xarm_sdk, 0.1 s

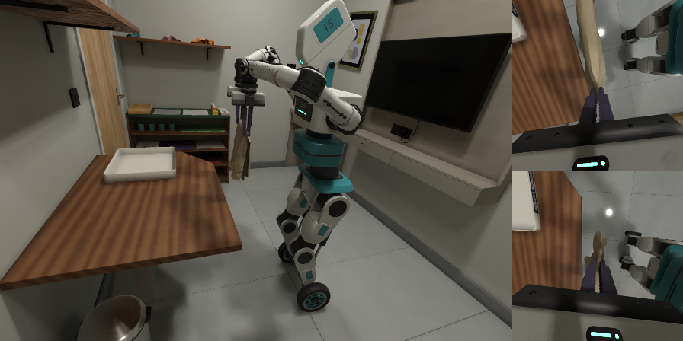R 429 -109 327, 1 0 -100, -100 0 -1, 8. L 430 102 328, 0 0 -100, -100 1 0, 6. Base. Camera 611 1068 611, -22 -88 -42, -98 20 7
right.set_servo_cartesian([428.9, -109.3, 326.9, -179.3, -0.1, -90.3])
right.set_gripper_position(52)
left.set_servo_cartesian([430.0, 101.7, 327.6, 179.7, 0.0, -90.3])
left.set_gripper_position(43)
base.move(0.0, 0.0, 0.0)

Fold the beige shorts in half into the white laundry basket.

right.set_servo_cartesian([428.7, -109.7, 327.3, -179.3, -0.2, -90.4])
right.set_gripper_position(33)
left.set_servo_cartesian([429.4, 100.9, 328.6, 179.8, 0.0, -90.4])
left.set_gripper_position(29)
base.move(0.0, 0.0, -6.0)
